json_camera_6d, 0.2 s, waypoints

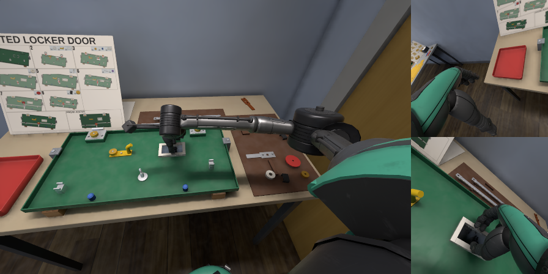R -121 30 596, -6 71 70, -13 -70 70, 30, tips 14 25 124, 24 69 125, 7 69 125, -10 40 66, -22 39 60. L -534 132 168, -5 70 71, 76 49 -43, 96, tips 15 12 123, 21 -106 124, 4 -106 125, -13 -107 122, -28 -104 102. Base. Head -30 40. Camera 498, 5 -71 -70
{"right": {"position": [-0.121, 0.030, 0.596], "rotation": [-0.989, 0.054, -0.137, -0.135, -0.703, 0.698], "gripper": 0.030, "thumb": [0.014, 0.025, 0.124], "index": [0.024, 0.069, 0.125], "middle": [0.007, 0.069, 0.125], "ring": [-0.010, 0.040, 0.066], "little": [-0.022, 0.039, 0.060]}, "left": {"position": [-0.534, 0.132, 0.168], "rotation": [0.647, -0.518, 0.559, 0.761, 0.487, -0.430], "gripper": 0.096, "thumb": [0.015, 0.012, 0.123], "index": [0.021, -0.106, 0.124], "middle": [0.004, -0.106, 0.125], "ring": [-0.013, -0.107, 0.122], "little": [-0.028, -0.104, 0.102]}, "base": [0.000, 0.000, 0.000], "head": [-0.518, 0.692]}

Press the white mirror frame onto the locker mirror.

{"right": {"position": [-0.122, 0.030, 0.598], "rotation": [-0.989, 0.054, -0.136, -0.135, -0.704, 0.698], "gripper": 0.030, "thumb": [0.015, 0.024, 0.124], "index": [0.023, 0.069, 0.125], "middle": [0.007, 0.070, 0.126], "ring": [-0.010, 0.041, 0.066], "little": [-0.021, 0.039, 0.060]}, "left": {"position": [-0.535, 0.130, 0.170], "rotation": [0.647, -0.517, 0.560, 0.761, 0.485, -0.431], "gripper": 0.096, "thumb": [0.015, 0.012, 0.123], "index": [0.021, -0.106, 0.124], "middle": [0.004, -0.106, 0.125], "ring": [-0.013, -0.107, 0.122], "little": [-0.028, -0.104, 0.102]}, "base": [0.000, 0.000, 0.000], "head": [-0.517, 0.691]}
